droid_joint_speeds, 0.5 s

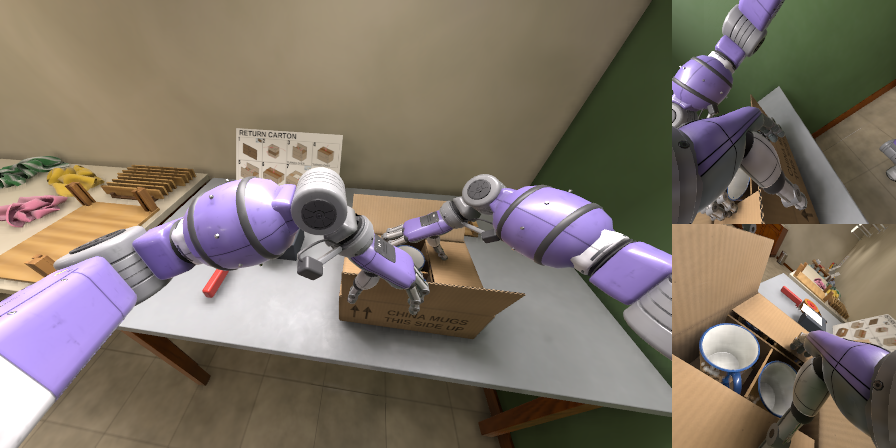R joints 93 36 -75 66 107 -67 -70, 570 -135 890, 4 0 -100, 1 100 0, 96, tips 15 -31 112, 21 123 112, 4 125 113, -12 125 110. L joints 86 30 -66 118 80 -72 -12, 378 -43 978, 0 0 -100, 1 100 0, 90, tips 15 6 124, 21 -99 125, 4 -99 125, -11 -100 121. Torso joints 446. Base. Head 7 41. Camera 163 11 1339, 75 10 -66, 13 -99 0

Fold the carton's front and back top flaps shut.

[0.00, 0.00, 0.00, 0.00, 0.00, 0.00, 0.00, 0.00, 0.000, 0.000, 0.000, 0.000, 0.000, 0.000, 0.000, 0.000, 0.000, 0.000, 0.000, 0.000, 0.02, -0.16, 0.02, -0.62, 0.12, 0.02, -0.50, 0.07, 0.000, 0.000, 0.000, 0.000, 0.000, 0.000, 0.000, 0.000, 0.000, -0.002, 0.001, 0.001, 0.000, 0.000, 0.000, 0.000, 0.00, 0.00]
